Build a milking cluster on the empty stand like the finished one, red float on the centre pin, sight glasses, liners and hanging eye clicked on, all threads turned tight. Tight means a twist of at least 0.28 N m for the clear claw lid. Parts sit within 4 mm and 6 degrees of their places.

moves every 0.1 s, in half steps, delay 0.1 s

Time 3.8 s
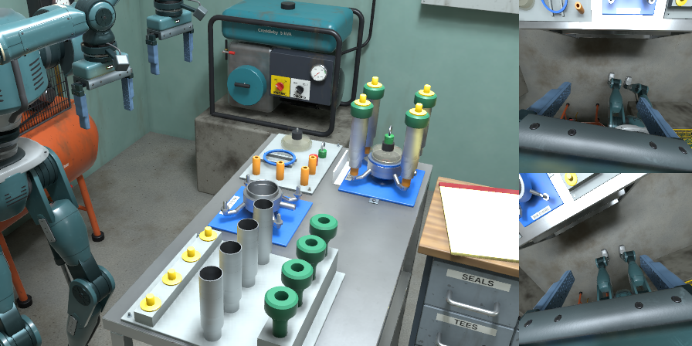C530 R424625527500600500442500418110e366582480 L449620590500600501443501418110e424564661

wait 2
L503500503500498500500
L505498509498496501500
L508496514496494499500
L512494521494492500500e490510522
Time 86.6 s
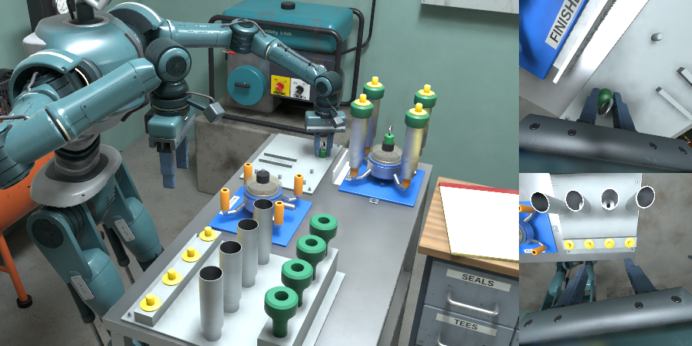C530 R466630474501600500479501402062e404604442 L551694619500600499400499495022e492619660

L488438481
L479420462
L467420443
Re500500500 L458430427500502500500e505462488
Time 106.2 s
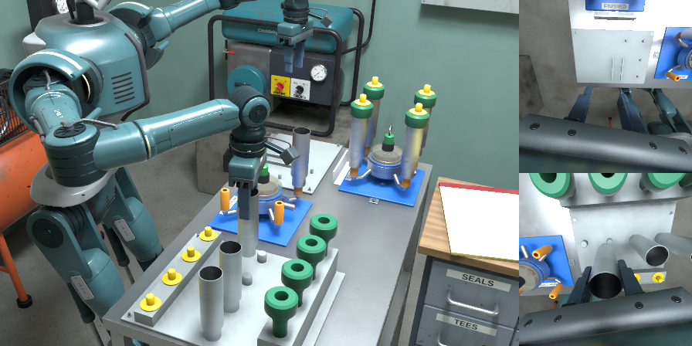C530 R499653482501600500476500403041e432605449 L526630622500600499444500417042e479592678

R499434590
R498440594
R499446598
R498450601
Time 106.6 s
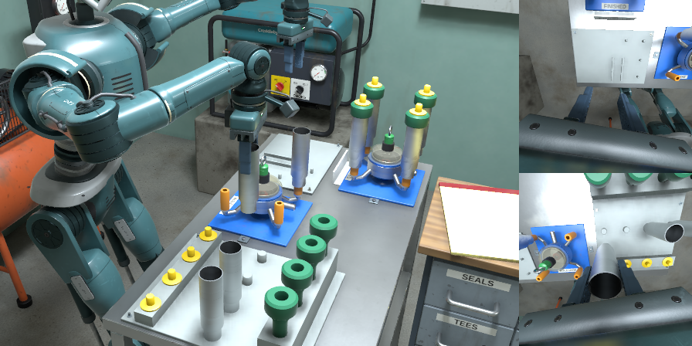C530 R499637501501600500476500403041e441598456 L526630622500600499444500417042e479593678

R498456602500502500500
R497462605
R498470607e548464563
R498476609
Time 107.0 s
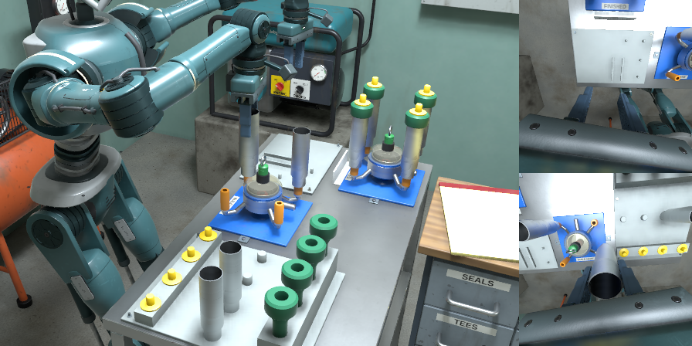C530 R499627523500600500475500403041e452592467 L526630622500600499444500417042e479593678

R498486609
R499496611
R498514607
R498534602
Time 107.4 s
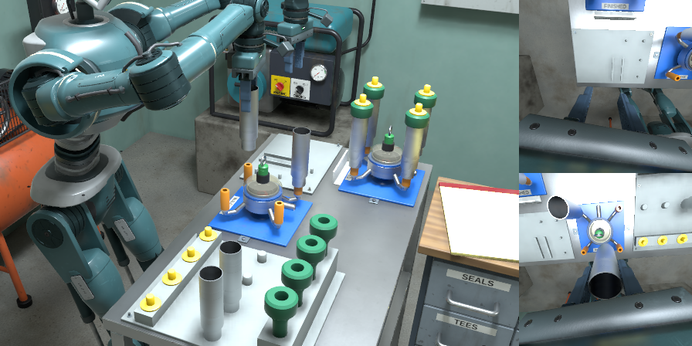C530 R498624546501600500475500403041e462586482 L526630622500600499444500417042e479592678

R497560584
R499578561
R499580538e517530522
R499562517
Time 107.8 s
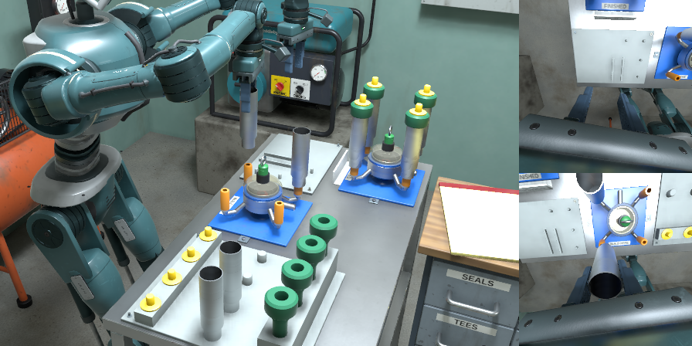C530 R498635564501600500475500403041e469590495 L526630622500600499444500417042e479592678

R499536504
hold
hold
R500498500
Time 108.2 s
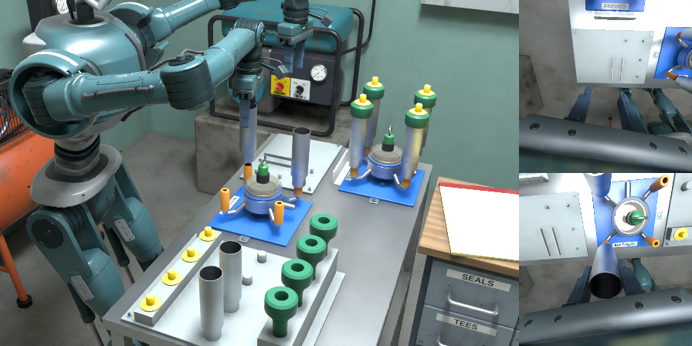C530 R498645566501600500475500403041e471593496 L526630622500600499444500417042e479592678

hold
R500502500
R500512500
R500520500
R500524500
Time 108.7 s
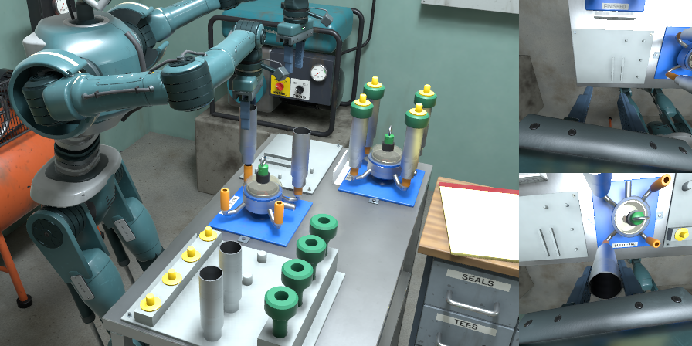C530 R498646566501600500476500403041e471594496 L526630622500600499444500417042e479592678

R500526500
R498526501
R498524501
R500522500
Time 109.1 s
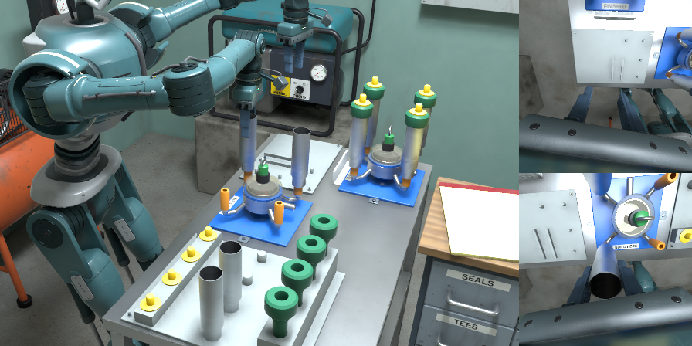C530 R498652566501600500475500403041e471597496 L526630622500600499444500417042e479592678

R500516500
R500508500
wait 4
R500500500
hold
hold
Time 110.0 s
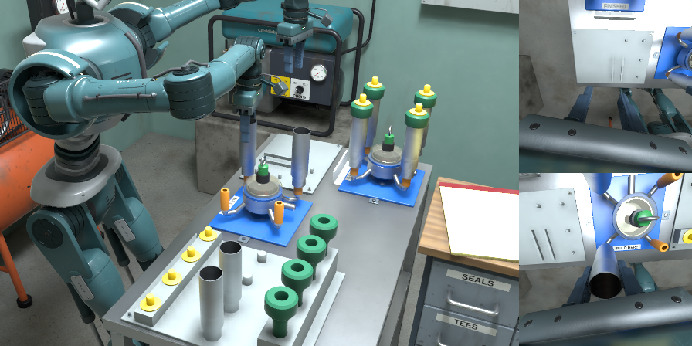C530 R498654566501600500475500403041e472598495 L526630622500600499444500417042e479592678

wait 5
R500500500500500500521
hold
hold
hold
hold
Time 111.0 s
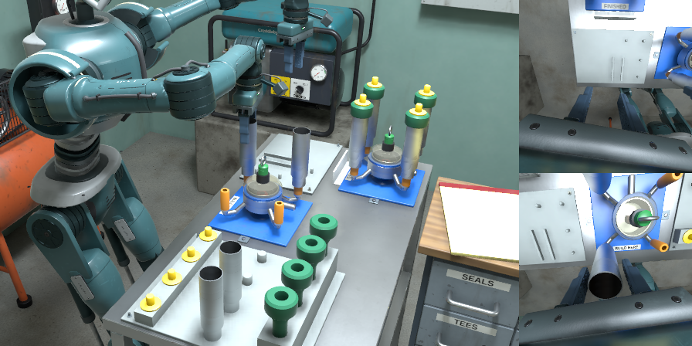C530 R498654566501600500475500403059e472598495 L526630622500600499444500417042e479592678

hold
R500496500
R500482500
R500462500
R500440500
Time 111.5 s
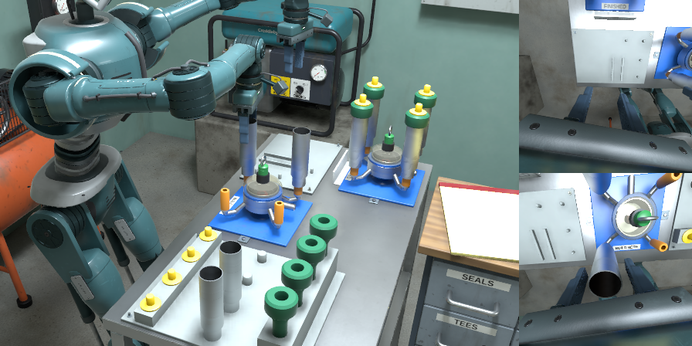C530 R498653566501600500475500403062e471598495 L526630622500600499444500417042e479592678

R500426492
R499436467
R496458437
R494482408
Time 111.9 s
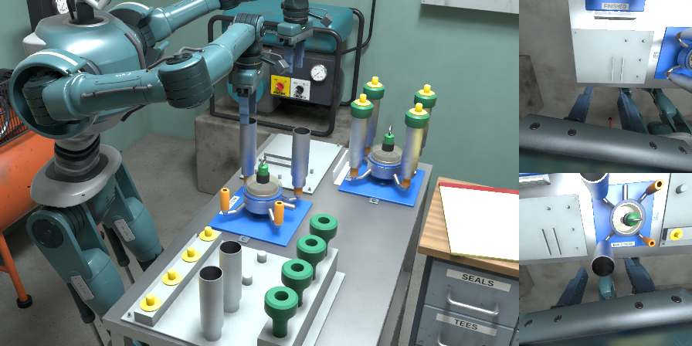C530 R498640563501600500476500403062e469592494 L526630622500600499444500417042e479592678

R494494392
R494504385
R494510385e444512414
R494516385
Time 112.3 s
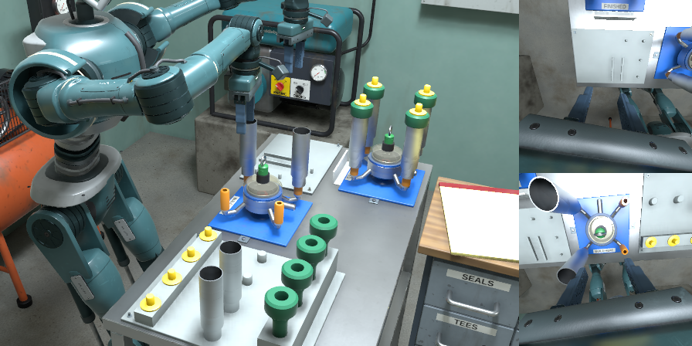C530 R496638542501600500476501403062e461593476 L526630622500600499444500417042e479592678

R494518385
R492520386
R492520388500502500500
R492522388
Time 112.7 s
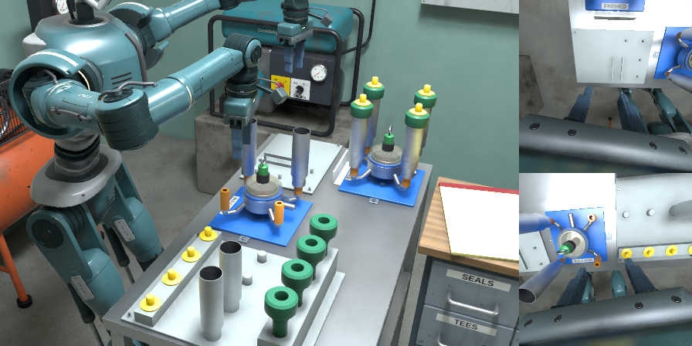C530 R495641518501600500476501403062e448598460 L526630622500600499444499417042e479592678

R494524387e432520453
R495524389e434514461
R494524387
R494526387
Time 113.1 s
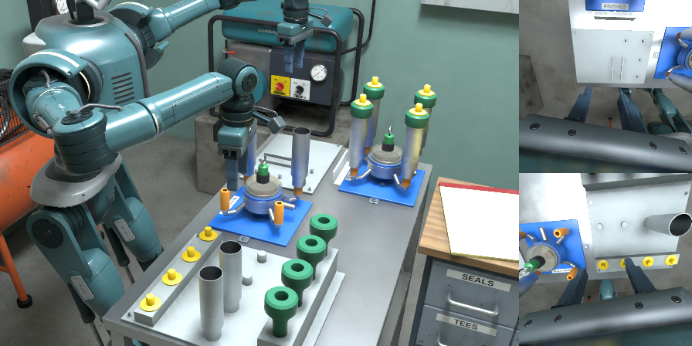C530 R493646495501600501475501403062e433602450 L526630622500600499444500417042e479592678

R494528387
R494530393
R494528400
R495524424
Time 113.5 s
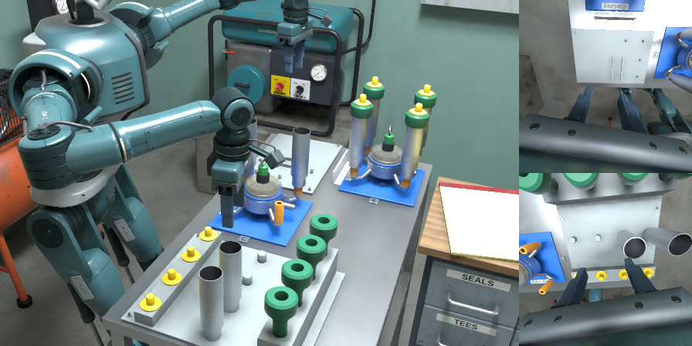C530 R492652472501600501475501403062e422606445 L526630622500600499444500417042e479592678

R499518452
R500510477
hold
hold
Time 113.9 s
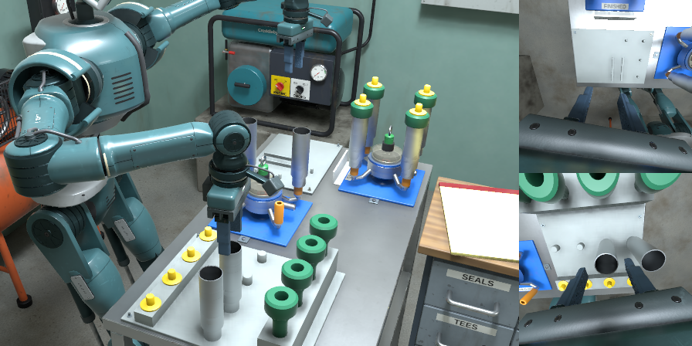C530 R491656460501600501475501403062e418608444 L526630622500600499444500417042e479592678

hold
hold
R501514502
R501532502
R500548500
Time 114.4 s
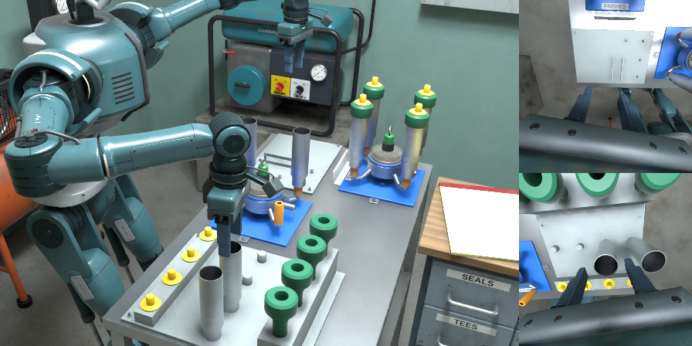C530 R491658460501600500475501403062e418608444 L526630622500600499444500417042e479592678

R500554500
R500550500
R500540500
R500522500
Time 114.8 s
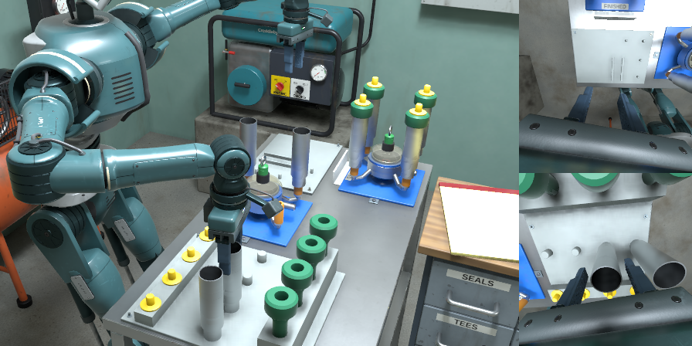C530 R491668460501600500475500403062e418611444 L526630622500600499444500417042e479592678

R500508500e500494500 Le500500500
hold
hold
hold
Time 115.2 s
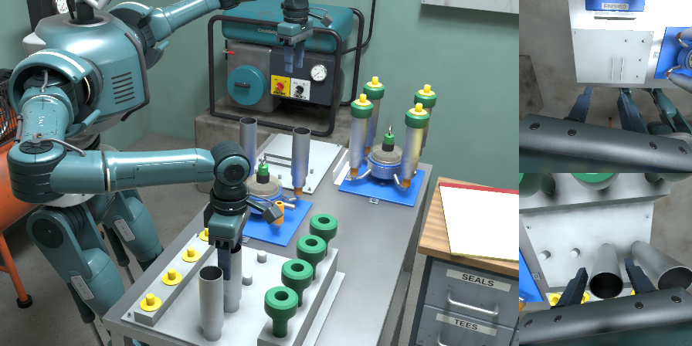C530 R491670460501600500475501403062e418611444 L526630622500600499444500417042e479592678

R500500500498502501460
R500500500498502501460
R500500500500500500460
R500500500500500500460
R500500500500500500460
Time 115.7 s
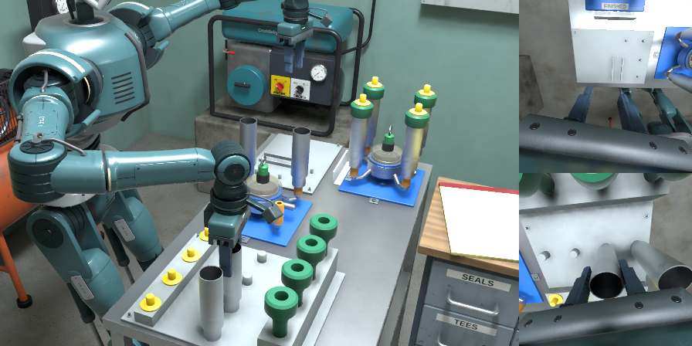C530 R491670460501600500474500403042e418611444 L526630622500600499444500417042e479592678

R500500500500500500490
R500496500500500500490
R500484500500500500490
R500466500
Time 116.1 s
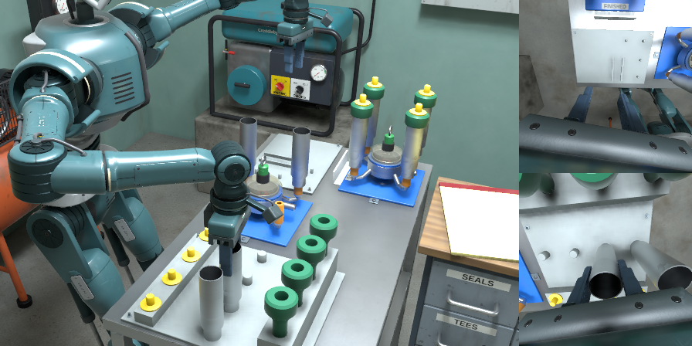C530 R491669460500600499474500403041e418611444 L526630622500600499444500417042e479592678

R501444502
R505426509
R513426532
R524436555
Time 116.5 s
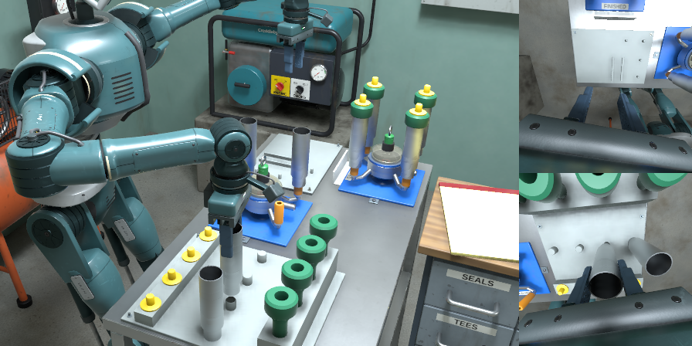C530 R492657461501600500474500403041e418609444 L526630622500600499444500417042e479592678

R532450576
R536462589
R538472595e565476531
R539478599
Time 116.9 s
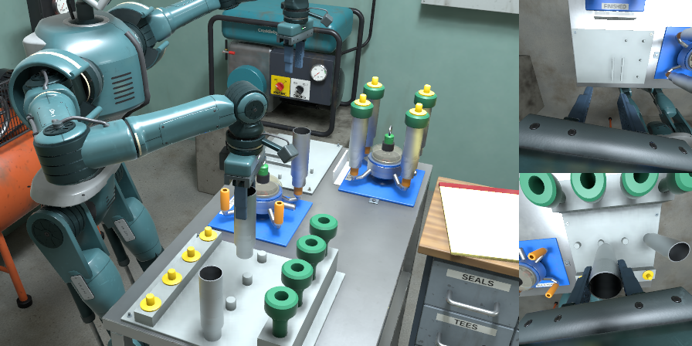C530 R499648478500600499474500403041e428605447 L526630622500600499444500417042e479592678

R541482598
R539486599
R539490599
R539492599
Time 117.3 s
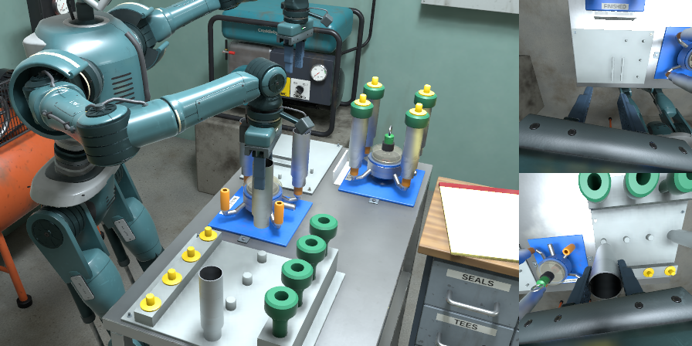C530 R507644498500600499474500403041e443601456 L526630622500600499444500417042e479592678

R541496597502502499500
R537498591
R528502569e541490548
R517504543
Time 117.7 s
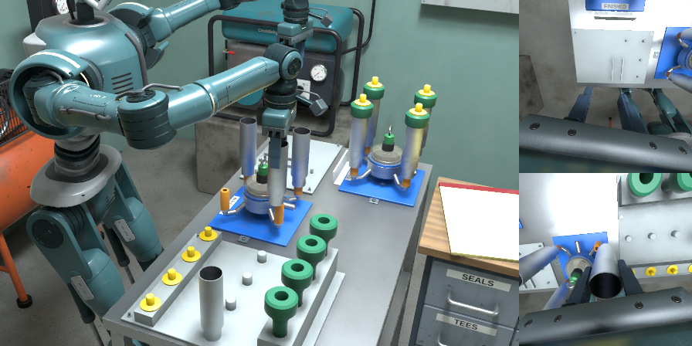C530 R515644518500600500473500404041e456600468 L527630622500600499444500417042e479592678

R507502519
hold
hold
hold
R498506499
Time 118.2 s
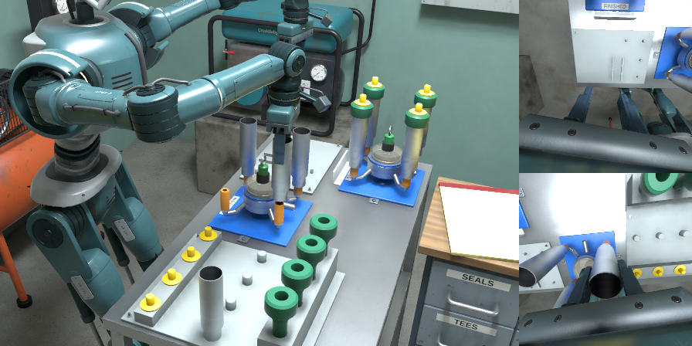C530 R517644521501600500473500404041e460599473 L526630622500600499444500417042e479592678

R498516499498500501500
R498524499
R500524500
R499526498
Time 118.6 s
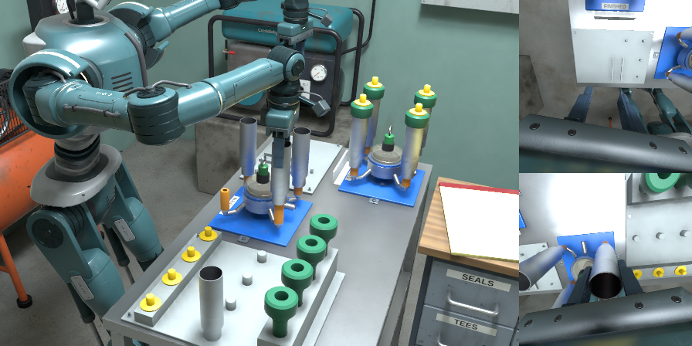C530 R516647521500600499473500404041e460600472 L526630622500600499444500417042e479592678

R500526500
R500524500
R500518500
R500510500
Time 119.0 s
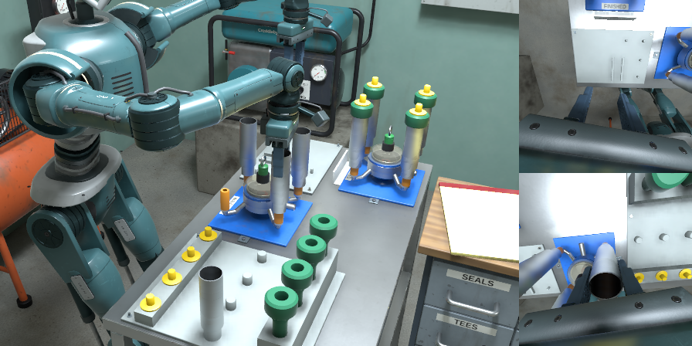C530 R516652521500600499473500404041e460602472 L526630622500600499444500417042e479592678

hold
hold
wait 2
R500502500500500500521
hold
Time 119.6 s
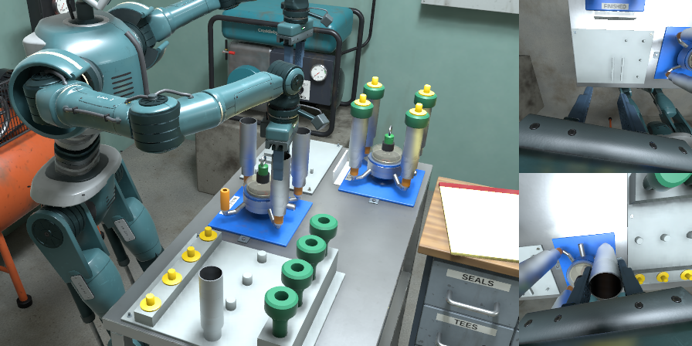C530 R516654521501600499473500404041e460603472 L526630622500600499444500417042e479592678

hold
hold
hold
hold
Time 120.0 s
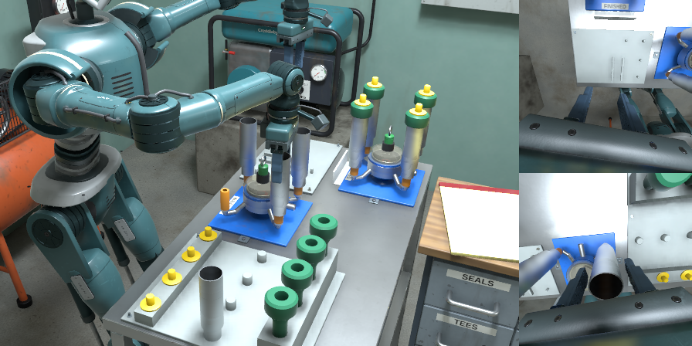C530 R516654521501600499473500404062e460603472 L526630622500600499444500417042e479592678

R500492500
R500476500
R500454500
R500432500
R495428489
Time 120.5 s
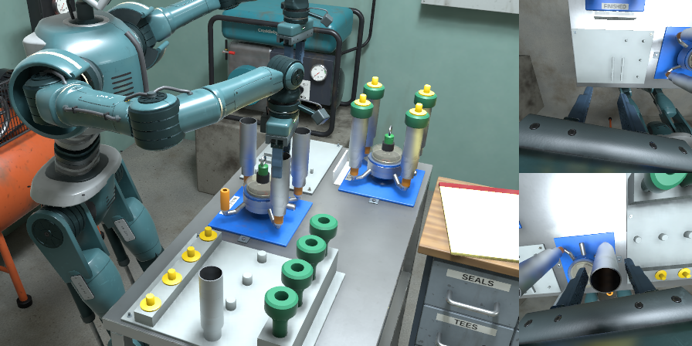C530 R516650521501600499473500404062e460601472 L526630622500600499444500417042e479592678

R489442470500502500500
R478466444
R468484420500504500500
R461500403500506500500
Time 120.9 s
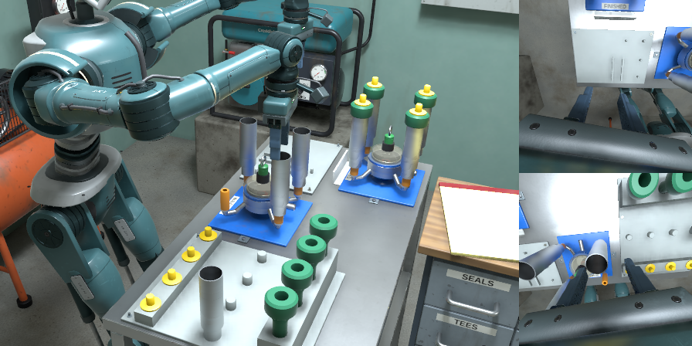C530 R514638515501600500472500404062e456596469 L526630622500600499444500417042e479592678

R460508397500506500500
R458514400501506502500e429510443
R458520400
R459522402500504500500
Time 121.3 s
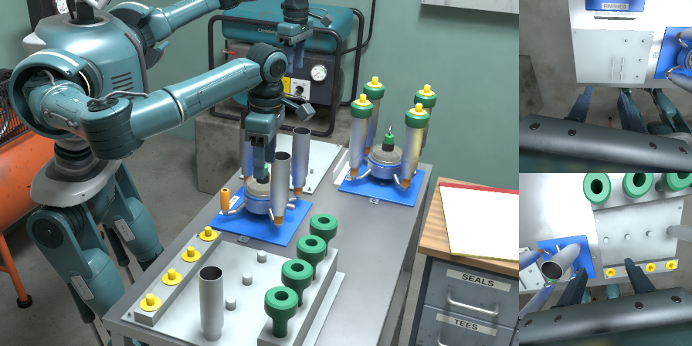C530 R506639495501600500468500405062e443599456 L526631622500600499444500417042e479592678

R461524401498506501500
R461526401498506501500
R461528401500506500500
R459530403500506500500
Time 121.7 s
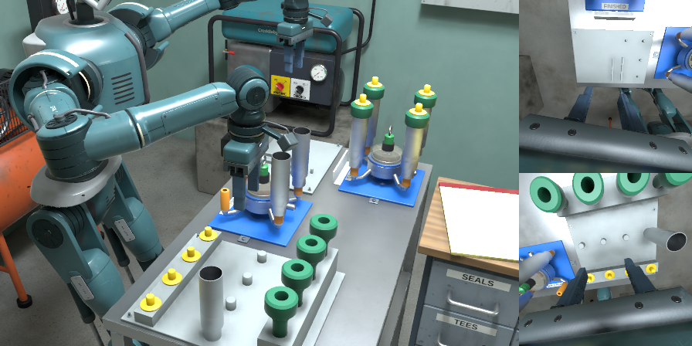C530 R497644474501600500465500406062e428603448 L526630622500600499444500417042e479593678

R461530403
R462532405500504500500
R463532407500506500500
R467530422
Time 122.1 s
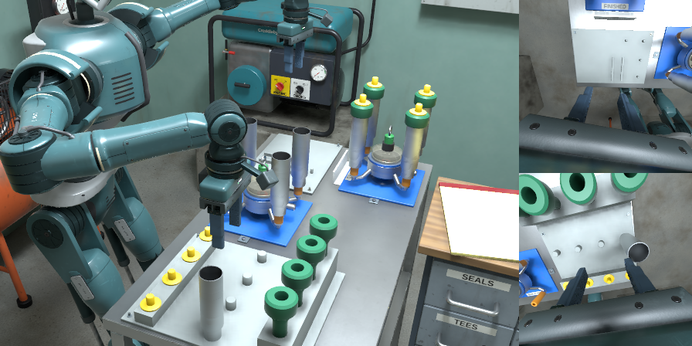C530 R489650454501600500462501407062e415607443 L526630622500600499444500417042e479593678

R478524446
R489516470498502501500
hold
hold
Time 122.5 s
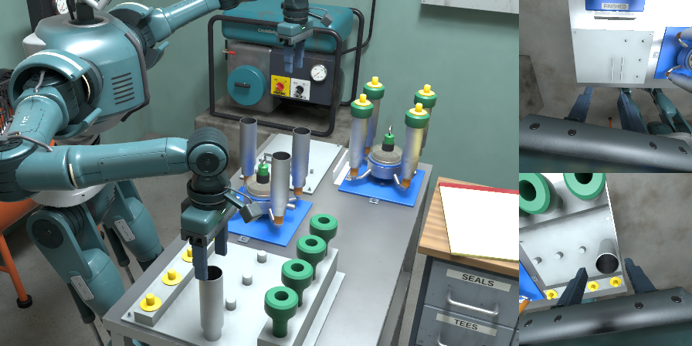C530 R484655441500600500460500408062e409609442 L526630622500600499444500417042e479593678

hold
hold
R500514500
R500532500
R498548501e496502501
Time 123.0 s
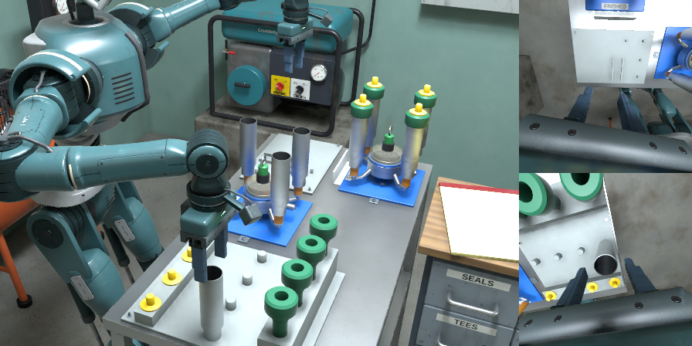C530 R484656441500600500460500409062e409609442 L526630622500600499444500417042e479592678

R500554500
R500548500
R500540500
R500522500
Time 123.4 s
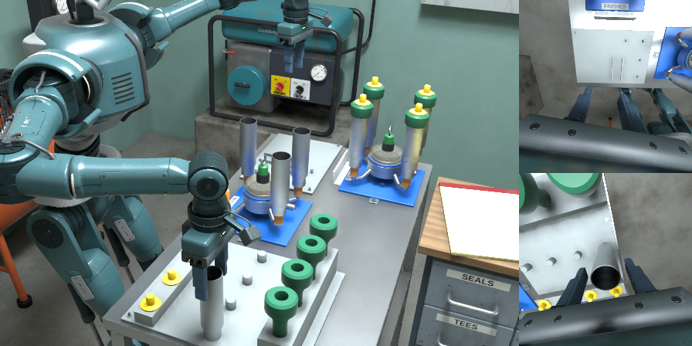C530 R484665441500600500460500409062e408611442 L526630622500600499444500417042e479592678

hold
R500500500
hold
R500500500502500499460
R500500500502500499460
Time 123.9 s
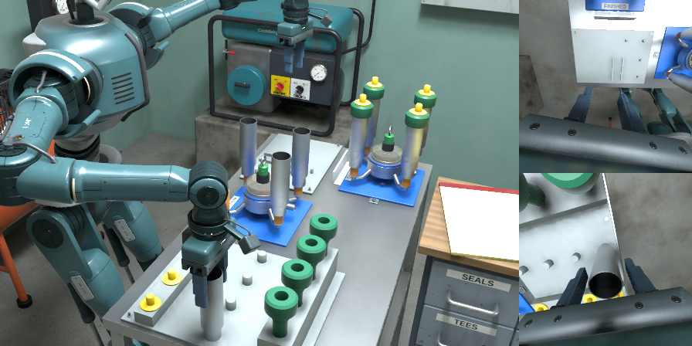C530 R484669441500600500460500409062e408611442 L526630622500600499444500417042e479592678

R500500500500500500460
R500500500500500500460
R500500500500500500460
R500500500500500500490
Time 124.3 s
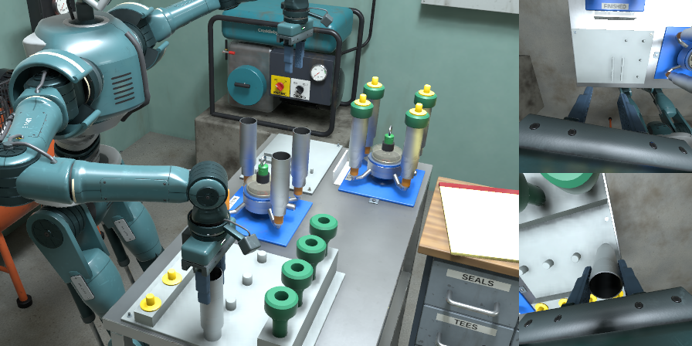C530 R484670441501600500460500409042e408611442 L526630622500600499444500417042e479592678

R500498500500500500490
R500484500500500500490
R501464502
R501442504
R501428510
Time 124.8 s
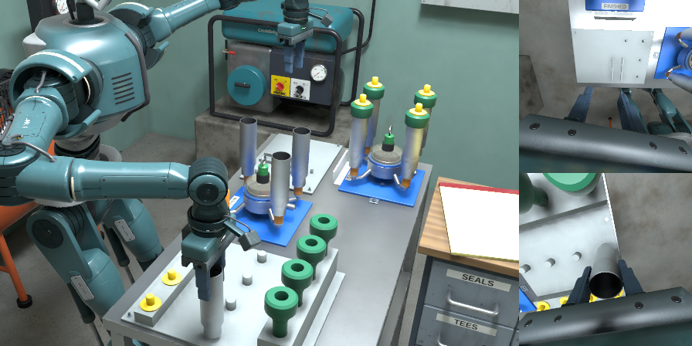C530 R484666441500600500460500409042e408611442 L526630622500600499444500417042e479592678

R500428537
R501442568
R500456594
R500466602
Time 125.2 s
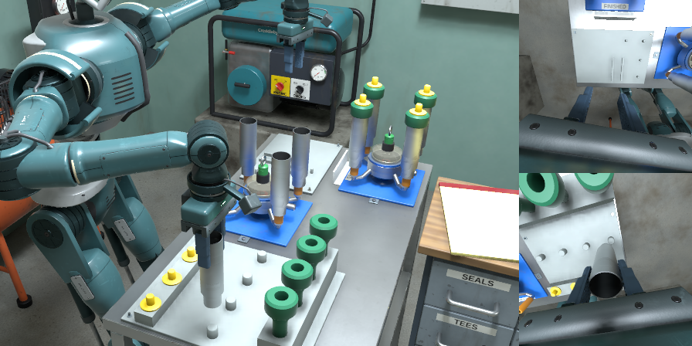C530 R484653449501600500459500409042e409608442 L526630622500600499444500417042e479592678

R500474608e529484506
R501478610e536482508
R501482612e543484511
R501486610e550486515
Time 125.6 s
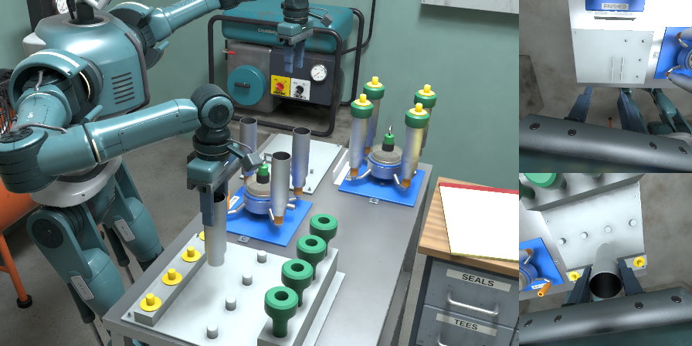C530 R484647471501600500459500409042e415605443 L526630622500600499444500417042e479592678

R501488610e556480519
R501488612
R501490610
R501492610
